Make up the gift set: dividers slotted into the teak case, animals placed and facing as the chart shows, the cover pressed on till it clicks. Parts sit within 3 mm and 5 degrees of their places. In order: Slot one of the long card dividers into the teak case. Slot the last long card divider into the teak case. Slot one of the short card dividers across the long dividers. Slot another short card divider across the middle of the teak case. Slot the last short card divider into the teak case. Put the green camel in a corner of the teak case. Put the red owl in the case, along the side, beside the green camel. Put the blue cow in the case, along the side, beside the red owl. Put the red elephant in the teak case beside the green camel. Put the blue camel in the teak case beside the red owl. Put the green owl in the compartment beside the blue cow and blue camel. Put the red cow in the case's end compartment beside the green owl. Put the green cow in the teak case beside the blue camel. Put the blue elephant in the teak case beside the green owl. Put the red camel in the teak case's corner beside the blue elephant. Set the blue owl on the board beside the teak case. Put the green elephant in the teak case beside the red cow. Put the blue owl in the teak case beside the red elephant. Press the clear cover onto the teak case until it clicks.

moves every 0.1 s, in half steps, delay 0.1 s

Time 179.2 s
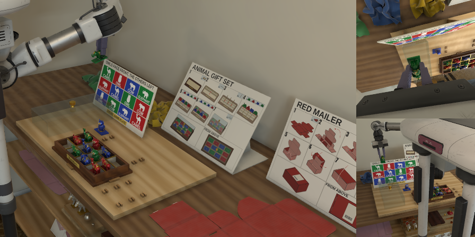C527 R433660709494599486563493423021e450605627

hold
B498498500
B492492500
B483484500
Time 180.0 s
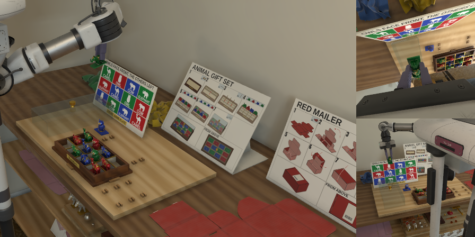C527 R434661692494599486563493423021e452605613

B466467501
B471472501
B479479500
B488488500
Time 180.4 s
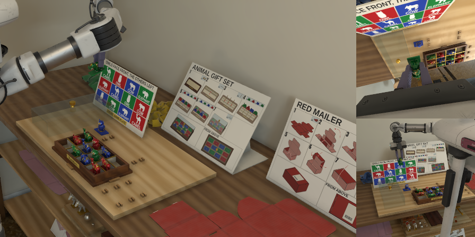C527 R436660672494599486563493423021e453605593

hold
hold
hold
hold
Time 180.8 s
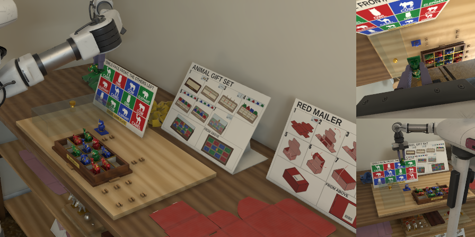C527 R436661670494599486563493423021e454605588

hold
hold
hold
R507506491500508500500
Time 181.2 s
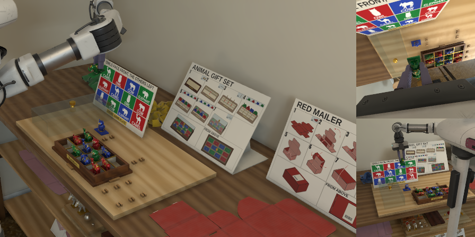C527 R436661670494599486563493423021e454605588

R513514482498518502500
R527526465497532505500
R539540450497546507500
R551550436498562510500
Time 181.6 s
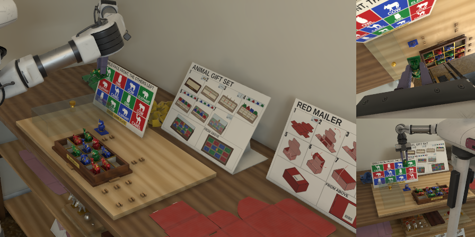C527 R440665665489598486548493413021e456606584

R557558426498570512500
R559562424498574512500
R559560426500574512500
R561560426502574512500
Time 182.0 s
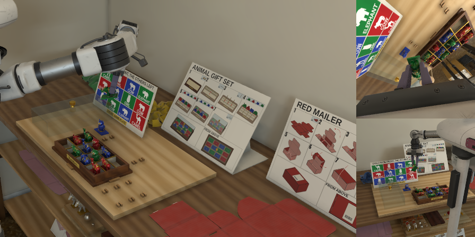C527 R451676651477597493505494400021e462611565

R564560427502574510500
R562560430503572510500
R559558434505568509500
R548556446505556507500
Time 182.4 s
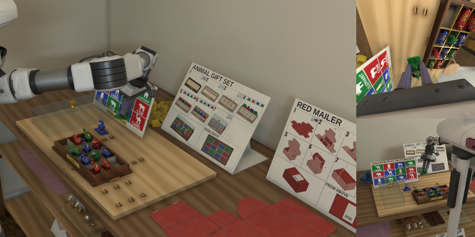C527 R467691634469594513446494416021e463617542

R538552460505542503500
R523548476502524502500
R511544490502510500500
R504542497500504500500
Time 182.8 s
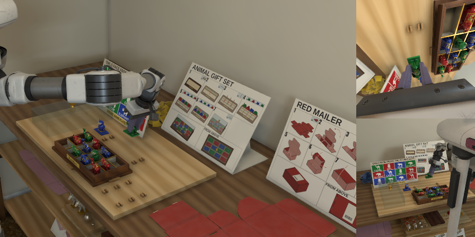C527 R474703626471593524426494434021e462622530

R500542500
R498542500
R500540500
R500536500
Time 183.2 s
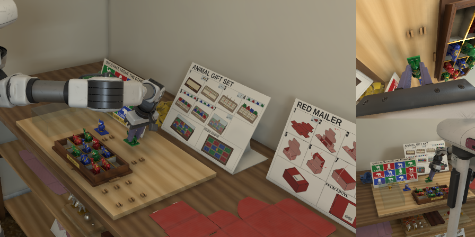C527 R474712626471593524425494434021e463627531

R500530500
R500522500e502520500
R500512500
R500504500
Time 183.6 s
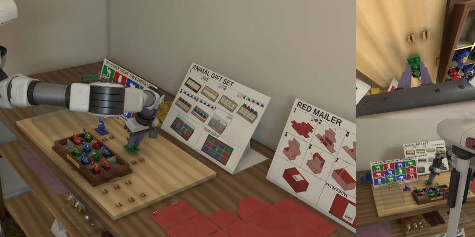C527 R474718626472593524425494434021e464631531

R500502500
R500500500
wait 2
R500500500
R500502500
R500506500
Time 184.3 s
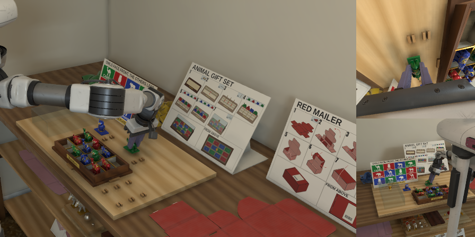C527 R474718626472593524425494434021e464632531

R500508500
R500508500
R500508500
R500510500
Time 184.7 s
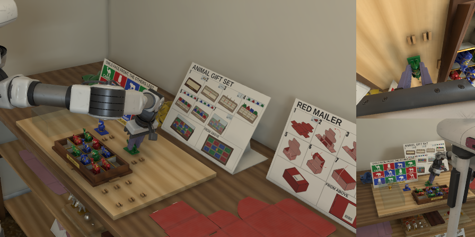C527 R474720626472593524425494434021e464633531

R500512500
R500500500
hold
hold
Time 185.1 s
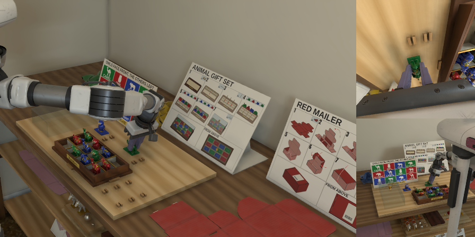C527 R474720626471593524425494434021e464633532

hold
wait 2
R500500500500500500516
hold
hold
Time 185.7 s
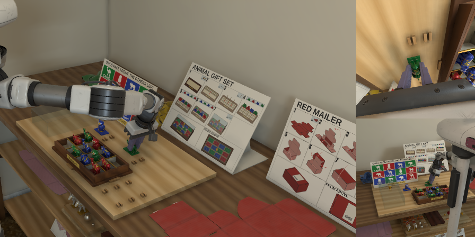C527 R474720626472593524425494434021e464633532

hold
hold
hold
R500492500
R500480500
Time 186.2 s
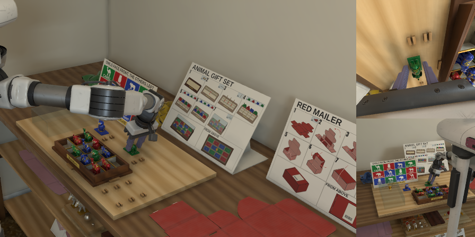C527 R474720626472593524425494434037e464633532

R500464500
R500450500500500498504
R498448502497500494500
R497456505490502489500
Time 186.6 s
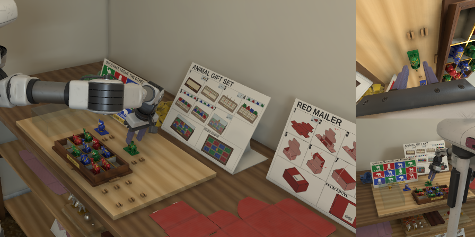C527 R474712626473593524425495434038e463628531

R493472509481504479500
R492490511471506470500
R490504512471504470500
R491514509478502475500
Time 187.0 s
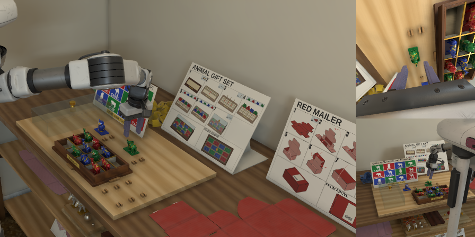C527 R472707628490599509422498438041e463615539

R497516505488502486500
R498514502493502493500
R500508500
hold
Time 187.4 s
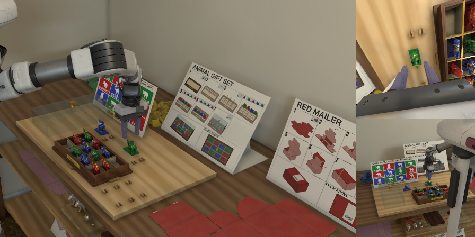C527 R472710629500600500421500439041e462609549

hold
R500500500
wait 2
R500508500
R500518500
R500528500
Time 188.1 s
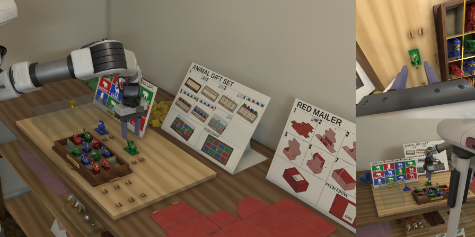C527 R472711629500600500421500439041e462610549

R500536500
R500532500
R500522500
R500510500
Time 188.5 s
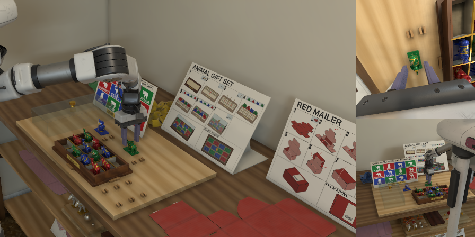C527 R472717629500600500421500439041e464614551

hold
hold
R500500500500500500460
hold
hold
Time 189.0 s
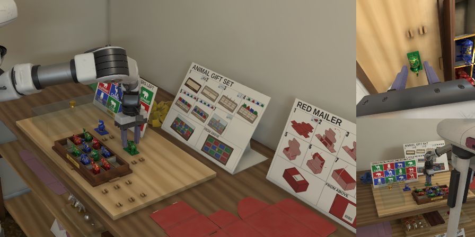C527 R472719629500600500421500439041e464614551

hold
hold
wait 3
R500490500
R500478500
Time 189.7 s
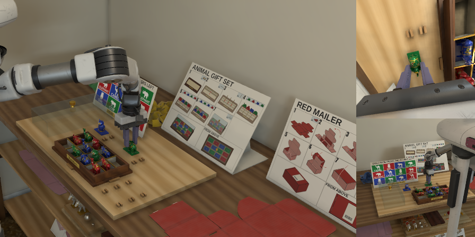C527 R472719629500600500421500439025e464614551

R500458500
R500442498
R499438494e492478473
R496444484e496498458
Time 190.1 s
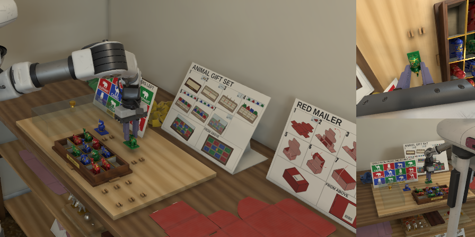C527 R472710629500600500421500439025e462609549

R488462461e491494445
R478480437500498502500e488502425
R470492411e481508402
R466498396e469502393
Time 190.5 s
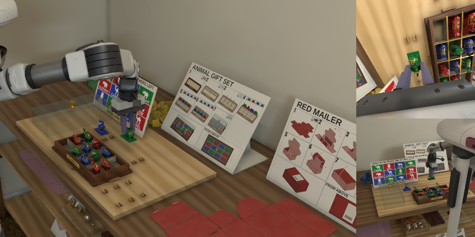C527 R469702621500600500421500438025e460608537

R469506402500500500500e468516398
R474512421e473524417
R482522450e484520450
R490530473
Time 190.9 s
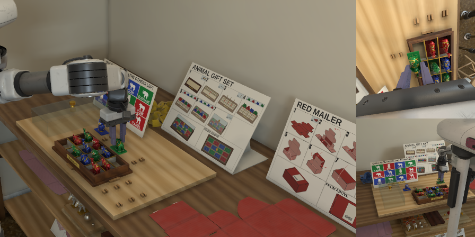C527 R463702602500600500421500438025e454612516

R496528488
R499518496
R500508500
hold
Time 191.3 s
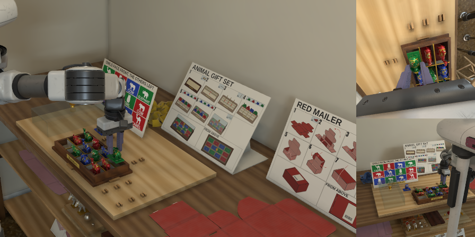C527 R461708597500600500421500438024e454614513

hold
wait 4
R502504500
R504508497
R504512497
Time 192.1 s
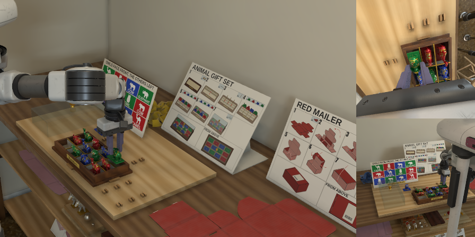C527 R461709597500600500421500438024e454615513

R502512498
R500514500
R498518500
R498520500
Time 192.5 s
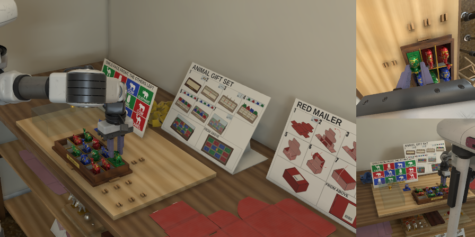C527 R462712596500600500421500438024e454616513

R500520500
R500514500
R500510500
hold
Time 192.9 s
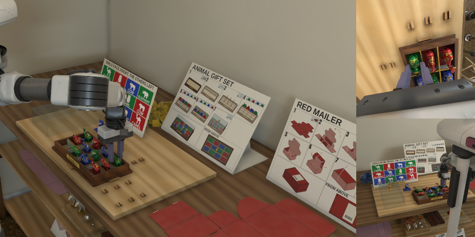C527 R462716596500600500421500438024e455619514

hold
hold
R500500500500498500510
R500500500500498500506
R500500500500500500500
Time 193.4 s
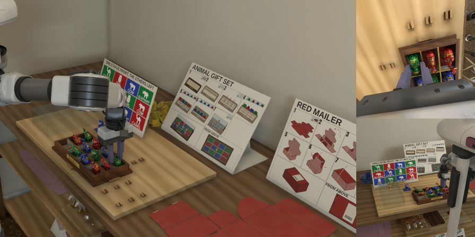C527 R462716596500600500422500438024e455619514

hold
hold
hold
hold
hold
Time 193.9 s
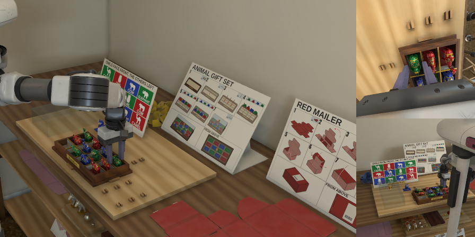C527 R462716596500600500422500438034e455619514

hold
hold
R500490500
R500480500500500500508
R499468504500496500500
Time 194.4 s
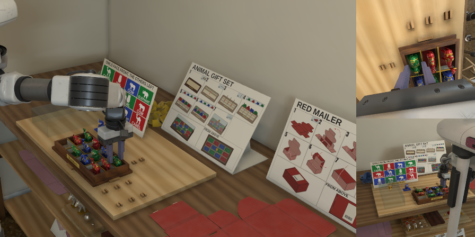C527 R462716596500600500422500438030e455619514

R497460509500488500500
R495468519500474500500
R491482532500456500500
R485494547500440500500
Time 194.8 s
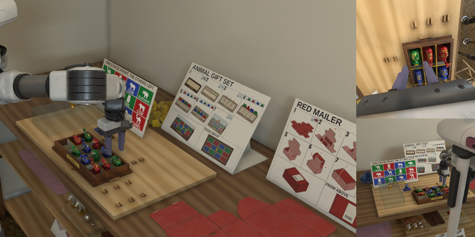C527 R461708598500600500429500430038e455615515

R482500555500428500500
R481500560500420500500
R481500562502418500500
R481500562502420500500
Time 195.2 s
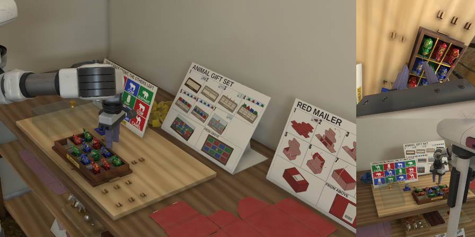C527 R457708610500600500473500404038e459616525

R479500560500420500500
R479500560500418500500
R481500560500418500500
R481500560502420500500e511520557
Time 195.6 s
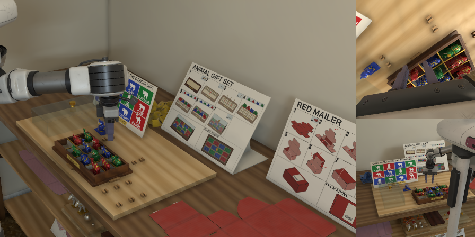C527 R453708623500600500534500406038e463619538

R479500560502420500500e509520557
R481500562500418500500e507516560
R481500562500418500500
R479502560502418500500
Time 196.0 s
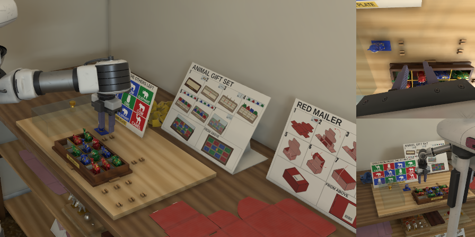C527 R449708636500600500582500443038e466622551

R481500560502420500500
R481500560500420500500
R481500560500418500500
R481500560502420500500
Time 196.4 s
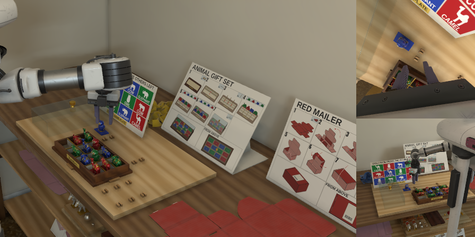C527 R444708649500600500600500500038e465625565

R482500555502426500500
R487504545500440500500
R491508532500456500500
R493512519502474500500
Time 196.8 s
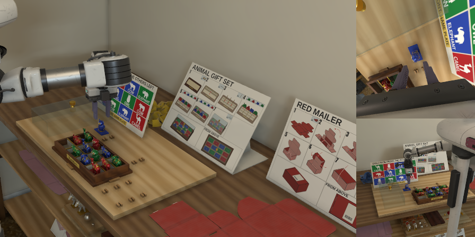C527 R440708661500600500585501552038e464628576

R497514509502488500500
hold
R500502500
hold
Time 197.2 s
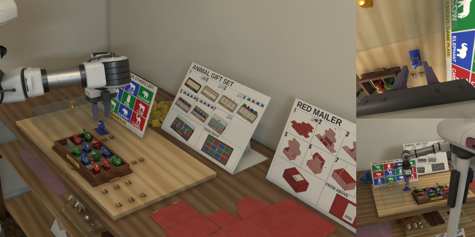C527 R439710664500600500578500562038e463630579

R500500500
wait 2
R500506498500504500500
R498514498500508500500
R498526498
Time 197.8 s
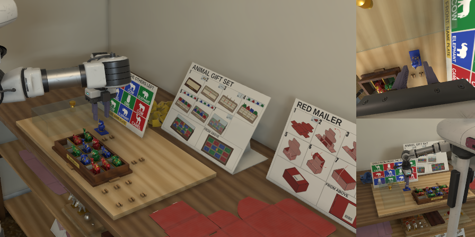C527 R439711664500600500579500561038e463630579

R500532500500502500500
R500528500
R500518500
hold
